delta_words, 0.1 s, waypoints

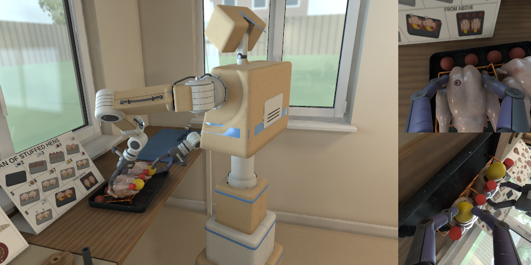R -224 572 1169, -82 50 -28, -30 -79 -54, 24, tips 0 -20 145, 0 21 147. L -385 566 1063, -53 83 19, 33 0 95, 59, tips 0 40 145, 0 -36 146. Base. Camera 659, -1 32 95, 100 3 0

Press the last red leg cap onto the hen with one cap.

R right 4 tipaway 0 close 3t500501500i500497500 L left 1 down 2 near 1 tipaway 0 close 15t500482496i500524493 B500500500
